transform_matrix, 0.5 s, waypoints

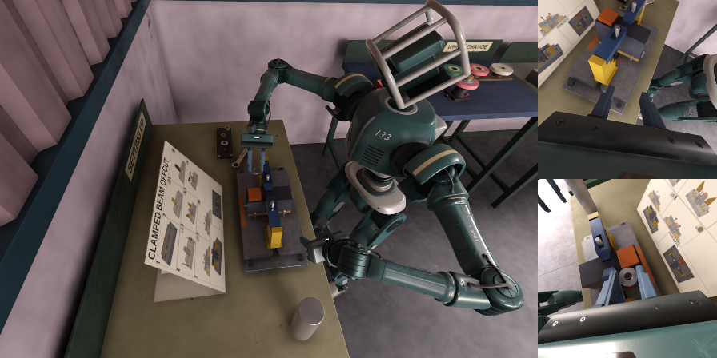R 469 -104 195, 28 65 -70, 92 -39 0, 31. L 409 206 185, -1 -72 -70, -100 1 0, 44. Base. Camera 712 516 896, -29 -60 -75, -92 38 5
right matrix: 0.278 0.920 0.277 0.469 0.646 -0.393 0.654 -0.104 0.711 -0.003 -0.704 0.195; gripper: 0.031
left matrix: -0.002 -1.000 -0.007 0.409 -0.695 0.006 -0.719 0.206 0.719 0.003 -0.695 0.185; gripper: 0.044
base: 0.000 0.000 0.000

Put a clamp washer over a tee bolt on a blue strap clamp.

right matrix: 0.175 0.966 0.192 0.459 0.674 -0.259 0.692 0.012 0.718 0.008 -0.696 0.204; gripper: 0.000
left matrix: -0.002 -1.000 -0.007 0.409 -0.695 0.006 -0.719 0.206 0.719 0.004 -0.695 0.185
